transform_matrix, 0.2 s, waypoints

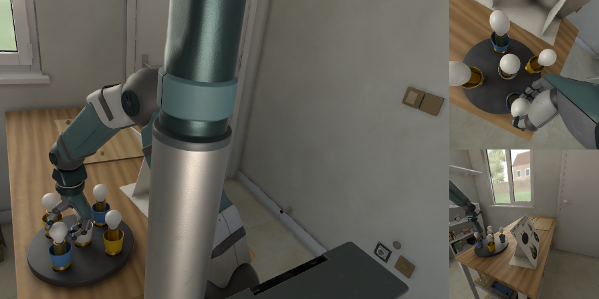R 538 182 154, 14 59 -80, -18 -78 -60, 38, tips 13 19 124, 22 71 125, 4 73 125. Base. Camera -235 280 796, 71 -55 -44, -55 -82 14
matrix: 0.975 -0.177 0.135 0.538 -0.223 -0.778 0.587 0.182 0.001 -0.602 -0.798 0.154; gripper: 0.038; thumb: 0.013 0.019 0.124; index: 0.022 0.071 0.125; middle: 0.004 0.073 0.125
base: 0.000 0.000 0.000

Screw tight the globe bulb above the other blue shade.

matrix: 0.767 -0.516 0.382 0.535 -0.642 -0.616 0.456 0.182 0.000 -0.595 -0.804 0.154; gripper: 0.022; thumb: 0.018 0.041 0.119; index: 0.020 0.058 0.122; middle: 0.005 0.065 0.123
